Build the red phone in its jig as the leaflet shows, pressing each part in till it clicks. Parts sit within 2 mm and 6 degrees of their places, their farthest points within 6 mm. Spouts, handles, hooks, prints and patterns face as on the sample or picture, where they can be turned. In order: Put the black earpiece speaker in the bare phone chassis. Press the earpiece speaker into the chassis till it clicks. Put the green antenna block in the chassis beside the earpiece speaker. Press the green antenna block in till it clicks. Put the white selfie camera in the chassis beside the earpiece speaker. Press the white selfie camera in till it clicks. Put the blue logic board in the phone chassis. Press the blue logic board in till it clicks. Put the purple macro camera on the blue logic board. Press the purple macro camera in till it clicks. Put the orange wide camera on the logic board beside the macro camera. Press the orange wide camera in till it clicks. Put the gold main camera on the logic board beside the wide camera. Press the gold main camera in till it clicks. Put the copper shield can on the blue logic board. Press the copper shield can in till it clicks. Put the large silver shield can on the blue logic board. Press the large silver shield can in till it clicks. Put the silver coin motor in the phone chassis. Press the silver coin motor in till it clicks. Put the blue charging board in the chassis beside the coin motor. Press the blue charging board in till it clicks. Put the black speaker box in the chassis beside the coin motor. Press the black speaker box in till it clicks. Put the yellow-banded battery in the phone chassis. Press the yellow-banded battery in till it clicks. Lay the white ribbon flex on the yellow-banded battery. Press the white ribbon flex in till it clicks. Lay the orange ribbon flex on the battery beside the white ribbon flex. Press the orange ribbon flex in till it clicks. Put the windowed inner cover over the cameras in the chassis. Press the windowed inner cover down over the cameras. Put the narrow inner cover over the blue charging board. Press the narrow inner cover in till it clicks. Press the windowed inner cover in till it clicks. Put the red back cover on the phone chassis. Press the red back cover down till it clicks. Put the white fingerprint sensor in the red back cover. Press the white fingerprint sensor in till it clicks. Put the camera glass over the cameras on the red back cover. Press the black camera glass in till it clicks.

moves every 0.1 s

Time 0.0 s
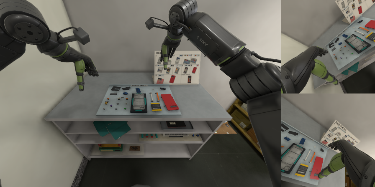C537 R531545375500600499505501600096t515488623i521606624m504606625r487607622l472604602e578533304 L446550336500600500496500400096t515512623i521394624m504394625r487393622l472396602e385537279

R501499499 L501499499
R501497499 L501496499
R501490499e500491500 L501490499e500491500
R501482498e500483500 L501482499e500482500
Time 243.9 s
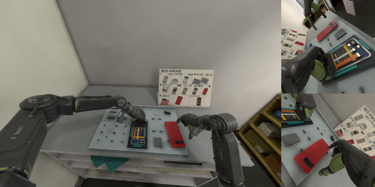C537 R562623328500600501460499592061t515495624i515598625m506544574r490540566l478539559e584628256 L498635341501600501400501499014t517473604i518433605m506457574r490460566l479461560e412564307

Lt501492500i501507499m500500497r500500497l500500497
Lt502487498i502512497
L497520498m500500497r500500497l501500497
Lt501494501i500506501m500500497r500500497l501499498
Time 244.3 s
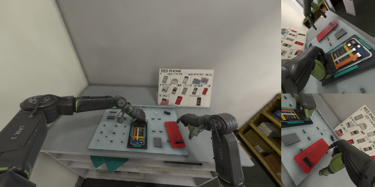C537 R562623328500600501460499592061t515495624i515598625m506544574r490540566l478539559e584628256 L498636340501600501400501499002t517466601i519441602m507457571r490460563l479461557e412564307

L497520497t501500503i499498503m500500497l501499498
L497521498t501503504i499495505m500500497r500500497l500500498
Lt500505504i498494505m500500497l500500498
Lt500506505i498493505m500500497r500500497l500500498
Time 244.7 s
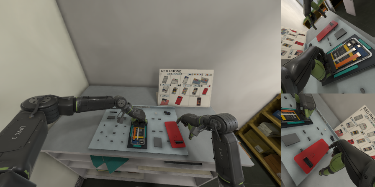C537 R562623328500600501460499592061t515495624i515598625m506544574r490540566l478539559e584628256 L498636341502600501400502499000t517465600i519442601m507457567r491460559l479460554e412564307

Lt500507505m500499498r499499499
Li498492506m500499500r499498500l500499500
L496519497t500507505i498491506m500500502r499499502l500500501
L496508497t500507505m500500503l500500502e500501500
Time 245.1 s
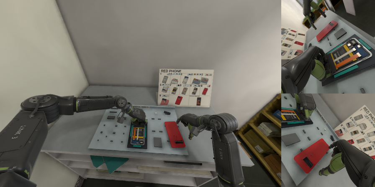C537 R562623328500600501460499592061t515495624i515598625m506544574r490540566l478539559e584628256 L498636341500600501400500499002t517465601i519442602m507456566r490459559l479459553e412564308

L496497497r500500502e500494501
L498494498t500507504i498492505m500500503r500500502l500500502e499496500
L500494498500500500500t500506502i499494503m500500505r500501503
L500492498i499495501m500500506r500502504l500500502
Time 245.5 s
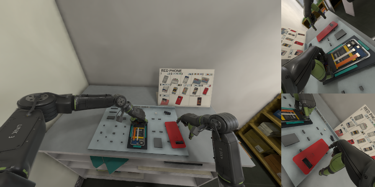C537 R562623327500600500460500592061t515495624i515598625m506544574r490540566l478539559e584628255 L498634339500600500400500499014t517473606i517433607m507456570r490459562l478460556e412561306

L499491499i500497500
L495490504500495500500r500500502l500500502
L490491509500489500500r500499501
L483493515500485500500t500501500r500499501
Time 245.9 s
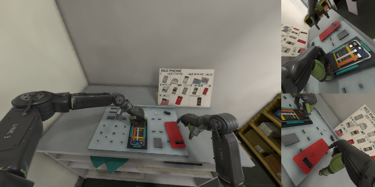C537 R562623327500600500460499592061t515495624i515598625m506544574r490540566l478539559e584628255 L495631341499600500400499491017t517475606i517430607m507456574r490460565l478460558e409559305

L477494521500482500500
L472496528500481500500r500500501l501501501e487492493
L468498532501481500500e489493493
L466499533501481500500e489496493
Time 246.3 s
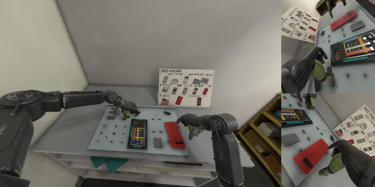C537 R562623327500600501460499592061t515495624i515598625m506544574r490540566l478539559e584628255 L484629352499600500407499465018t517476606i517430607m507456574r490460566l479460559e404556302

L466501532500481500500l500501501e492500495
L469501530500481500500e496497497
L473503526500481500500
L480504520501481500500
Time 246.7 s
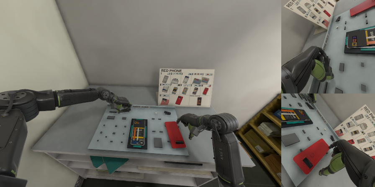C537 R562622327500600500460500592061t515495624i515598625m506544574r490540566l478539559e584628255 L470630365500600499420499439018t517476606i517430607m507456574r490460566l478461560e402554300

L486504514501481500500
L493503506501481500500
L497501501500480500500
L499501498500477501500e503497502
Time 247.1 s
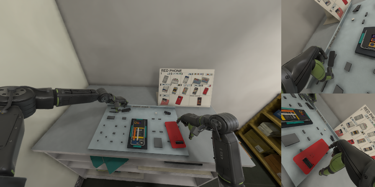C537 R562622327500600500460499592061t515495624i515598625m506544574r490540566l478539559e584628255 L465632369500600500441500419018t517476606i517430607m507456574r490460566l478461560e403550301

L500500498500473501500t500501500i500499500
L500499499500468500500
L500499499500464499500
L501499499501462500500
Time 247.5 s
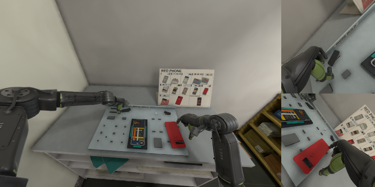C537 R562623327500600500460500592061t515495624i515598625m506544574r490540566l478539559e584628255 L465633369500600499483499401019t517477606i517429607m507456574r490460566l478461560e405553302

L501499499501461500500
L501498498500464500500e524504513
L500499498500470500500
L500499499500479500500
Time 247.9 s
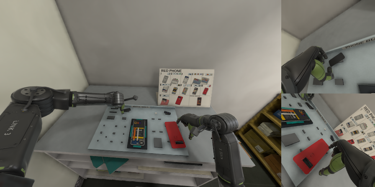C537 R562623327500600500460500592061t515495624i515598625m506544574r490540566l478539559e584628255 L465632369500600500535500406019t517477606i517429607m507456574r490460566l478461560e413555307

L500500499500487500500
L500499498500494500500
hold
L500499499
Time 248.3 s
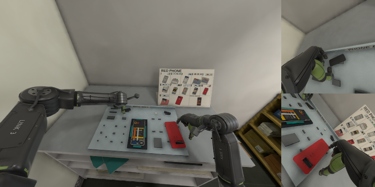C537 R562623327500600500460499592061t515495624i515598625m506544574r490540566l478539559e584628255 L465632368500600500546500411019t517477606i517429607m507456574r490460566l478461560e415556308

hold
hold
L500499499500495500500
L500498499500490500500
L502497499500487500500
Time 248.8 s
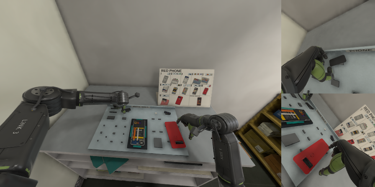C537 R562623327500600500460500592061t515495624i515598625m506544574r490540566l478539559e584628255 L465632368500600500554500416019t517477606i517429607m507456574r490460566l478461560e417556309

L503497500500485500500e518501506
L505497500500483500500
L507497501500483500500t499505500i499494500
L507498501500483500500t498513509i498486509
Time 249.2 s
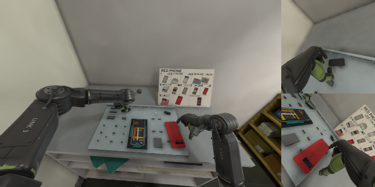C537 R562623327500600500460499592061t515495624i515598625m506544574r490540566l478539559e584628255 L468631369500600500573500432023t517479606i517426608m507456574r490460566l478461560e424557311

L507498501500483500500
L507499501500483500500
L507499501500484500500t499504502
L505499500500485500500t499502501e520501503
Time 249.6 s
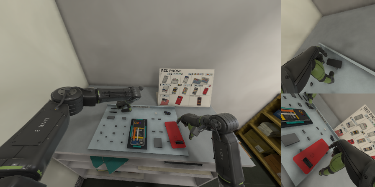C537 R562623327500600500460499592061t515495624i515598625m506544574r490540566l478539559e584628255 L471631370500600500588500452040t515490615i515415616m507456574r490460566l478461560e433559314

L503500500500487500500e517501502
L501499500500490500500
L500500499500493500500
hold
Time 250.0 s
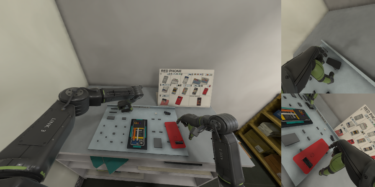C537 R562623327500600500460500592061t515495624i515598625m506544574r490540566l478539559e583628254 L471632370500600500594500465040t515491616i515415616m507456574r490460566l478461560e438561314

hold
hold
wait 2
L499502502
L499506504
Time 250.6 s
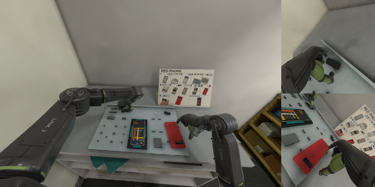C537 R562623327500600500460499592061t515495624i515598625m506544574r490540566l478539559e583628254 L471633371500600500594500465040t515491616i515415616m507456574r490460566l478461560e439561315

L499508504500501500500
L499507504
L498506502
L499505500
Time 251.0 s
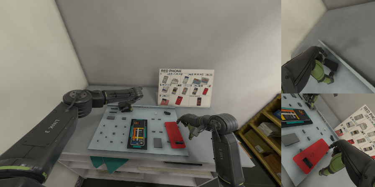C537 R562623327500600500460499592061t515495624i515598625m506544574r490540566l478539559e583628254 L471636373500600500593500464040t515491616i515415616m507456574r490460566l478461560e440563314

L499504500
L500502499500499500500
L500501499500495500500
L500499499500491500500
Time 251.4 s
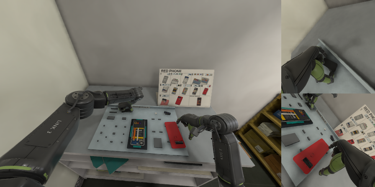C537 R562623327500600500460499592061t515495624i515598625m506544574r490540566l478539559e584628254 L471637373500600500595500469040t515491616i515415616m507456574r490460566l478461560e442565314

L500499499500487500500
L500499498500485500500
L500499498500484500500
L499499499500484500500
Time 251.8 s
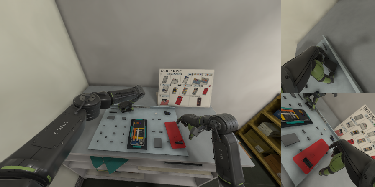C537 R562623327500600500460499592061t515495624i515598625m506544574r490540566l478539559e583628254 L471637373500600499600500491040t515491616i515415616m507456574r490460566l478461560e448567314

L499499499500486500500
L500499499500488500500
hold
hold
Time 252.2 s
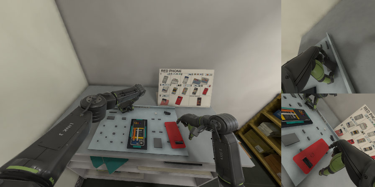C537 R562623327500600500460499592061t515495624i515598625m506544574r490540566l478539559e583628254 L471637373500600499600500505040t514491616i515415616m507456574r490460566l478461560e454569314

L498498498500506500500
L498497499501510500500
L498495499501508500500
L500492499
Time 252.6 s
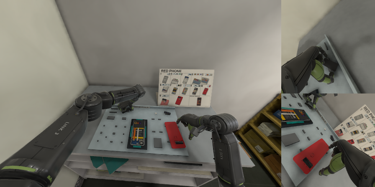C537 R562623327500600500460499592061t515495624i515598625m506544574r490540566l478539559e584628254 L471636373499600500600501494040t514491616i515415616m507456574r490460566l478461560e450568314

L500488499
L500487499e499490501
L499491499
hold
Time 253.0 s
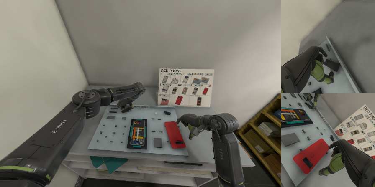C537 R562623327500600500460499592061t515495624i515598625m506544574r490540566l478539559e583628255 L471632373499600500600501494040t514491616i515415616m507456574r490460566l478461560e449564315

hold
hold
hold
L499499499500505500500t502490491i501512491
L499499499501510500500t502488491
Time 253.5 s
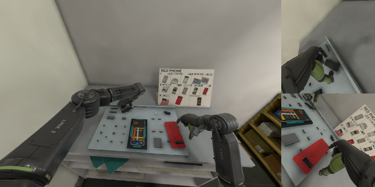C537 R562623327500600500460499592061t515495624i515598625m506544574r490540566l478539559e583628255 L471632373499600500599501489031t516485612i516422612m507456574r490460566l478461560e448564315

L498498499502513499500t502489492i502510493
L497498498503515499500t500499499i500499499
L497498497503517499500t500495498i501506498m500500498r500500498l501499498
L497499496502517499500t500498500i500502500m499500500r500499500l501500500
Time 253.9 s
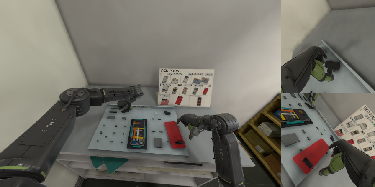C537 R562623327500600500460499592061t515495624i515598625m506544574r490540566l478539559e584628255 L471632372501600504594500466021t516478607i517429607m507456573r490460565l479461559e439561314

L496499496502517499500t500499499i500501499r500499500
L496499496502517499500t501495498i501506498m500500499r500500499l500500499
L497499496502517499500t500501500i500501500m500500501r500501500l500500501e479492496
L497500496502517499500t501496499i501505499m500500499r500500499l500500499
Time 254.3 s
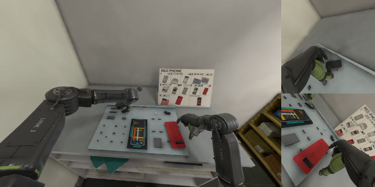C537 R562623327500600500460499592061t515495624i515598625m506544574r490540566l478539559e584628255 L470632371504600506582500443017t517475606i517432606m506456573r490460565l479461559e429559313

L497500496502517498500t500502501i499497502m500500501r500500501l500500501
L497500497502516498500
L497500498502515498500
L498500498502513498500
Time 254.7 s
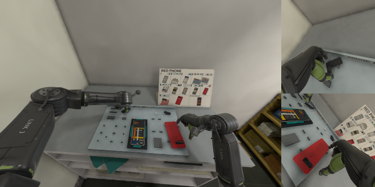C537 R562623327500600500460499592061t515495624i515598625m506544574r490540566l478539559e584628255 L469632370508599507567500426019t517476606i517430608m506456574r490460566l479461560e421558310

L499499499501510499500
L500499499500507499500
hold
hold
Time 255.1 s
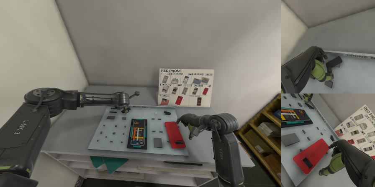C537 R562623327500600500460499592061t515495624i515598625m506544574r490540566l478539559e584628255 L469632370510599507560499420019t517477606i517430608m506456574r490460566l479461560e417557309

hold
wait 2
L501503501499500503500
L503506502497500506500e518500507
L504508503495500507500
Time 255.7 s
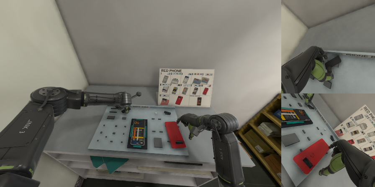C537 R562622327500600500460500592061t515495624i515598625m506544574r490540566l478539559e584628255 L470634370504600503560500420019t517477606i517430608m506456574r490460566l479461560e421557310

L504507503496500506500
L502506501498500504500
L500505499
L499504499
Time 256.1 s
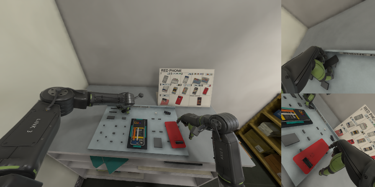C537 R562622327500600500460499592061t515495624i515598625m506544574r490540566l478539559e584628255 L470637371499600500560501420019t517477606i517430608m506456574r490460566l479461560e425559312

L499502499
hold
hold
Lt501495500i501505500
hold
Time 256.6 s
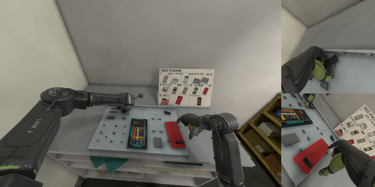C537 R562622327500600500460499592061t515495624i515598625m506544574r490540566l478539559e584628255 L470638371499600501560501420016t517475606i517431608m506456574r490460566l479461560e426559312

Li501505500
L500500499t500498500i500500499
Lt500503500i500502499
Lt499501499i500504498m500500499r500500498l500500499
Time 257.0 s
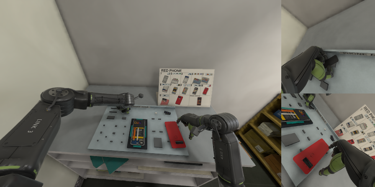C537 R562622327500600500460499592061t515495624i515598625m506544574r490540566l478539559e584628255 L470638371499600501560501420014t517473606i517432608m506456574r490460566l479461560e426559312

Lm500500497r500500497l501500497
Lr500500497
Lm500500497r500500497l501500497
Lm500500497l500499498
Lt501499500m500500497r500499498
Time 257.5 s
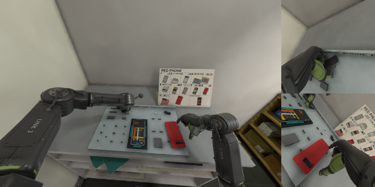C537 R562622327500600500460500592061t515495624i515598625m506544574r490540566l478539559e584628255 L470638371499600501560501420014t517473606i517433608m506456570r490460562l479461556e426559312

L500498498i501504499m500500497r500499498l500499498
L500497498
L500495498r500499498
L500493498m500500499
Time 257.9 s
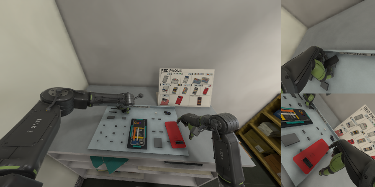C537 R562622327500600500460499592061t515495624i515598625m506544574r490540566l478539559e584628255 L470637371499600500560501420013t518473606i518434608m506456567r490459560l479460554e425559312

L500491498500500500500t499499500
L501490495500503500500i500503499m500500501
L503490490500506500500r500500501l500500501
L507490481500509500500t500498499
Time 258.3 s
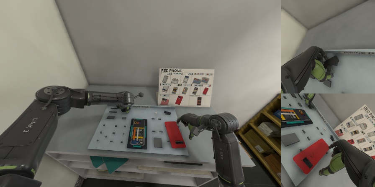C537 R562622327500600500460500592061t515495624i515598625m506544574r490540566l478539559e584628255 L471634369499600500557501418013t517473607i517435608m506456567r490458559l479460554e423557311

L511491472500510500500e491491497
L514492463500511500500e492490497
L516494457500511500500e495493498
L516496455499511500500e495496498
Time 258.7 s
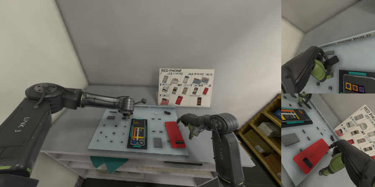C537 R562623327500600500460500592061t515495624i515598625m506544574r490540566l478539559e584628255 L477631354500600501543501410013t517473607i517435608m506456568r490458560l478460555e420553310

L517497455499511500500e501497500
L517498454500511500500e503499501
L517498455500512500500e507499502
L517501454499512501500
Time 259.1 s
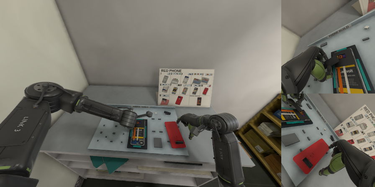C537 R562623327500600500460500592061t515495624i515598625m506544574r490540566l478539559e584628255 L485630335500600501526501404013t517473607i517435608m506456568r490458560l478460555e421552310

L517500456500511500500
L516501459500511500500
L513502464499511500500e514502504
L510503472499510500500
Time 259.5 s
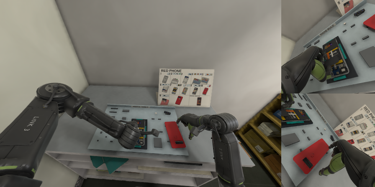C537 R562623327500600500460500592061t515495624i515598625m506544574r490540566l478539559e584628255 L492631318500600500510500400013t517473607i517435608m506456568r490458560l478460555e426554312

L507503480500509500500
L504503488500507500500
L501501495499504500500
L500500498
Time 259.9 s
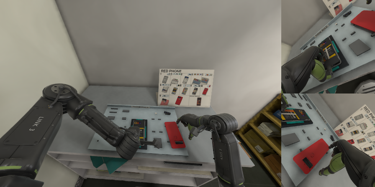C537 R562623327500600500460500592061t515495624i515598625m506544574r490540566l478539559e583628255 L495633312500600500499500400013t517473607i517435608m506456568r490458560l478460555e428556313

hold
hold
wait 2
L500501500501503500500
L500502500501504500500
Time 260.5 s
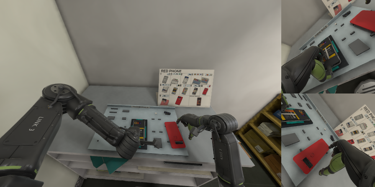C537 R562623327500600500460499592061t515495624i515598625m506544574r490540566l478539559e583628255 L495633312500600500498500400013t517473607i517435608m506456568r490458560l478460555e428556313

L499503499500503499500
L499502499
L499502499500500500500
hold
